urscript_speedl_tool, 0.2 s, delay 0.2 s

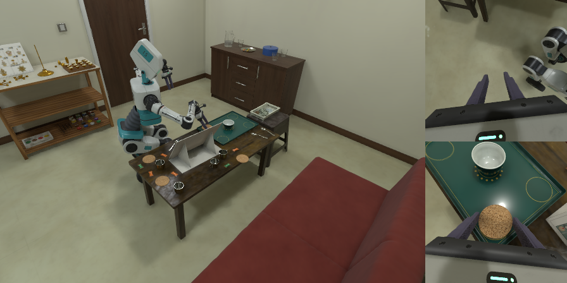R -26 1205 1880, 50 87 -1, -2 0 -100, 98. L -410 1026 2328, 24 97 -10, -38 0 -92, 45. Base. Camera 1245, 1 59 81, 100 -2 0

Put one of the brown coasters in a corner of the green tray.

speedl(in_tool([-0.004, -0.001, 0.005, 0.00, 0.00, 0.00]), a=5) # right
rq_move(41) # right
speedl(in_tool([0.000, 0.000, 0.000, 0.00, 0.00, 0.00]), a=5) # left
rq_move(166) # left
set_base([0.000, 0.000, 0.00])
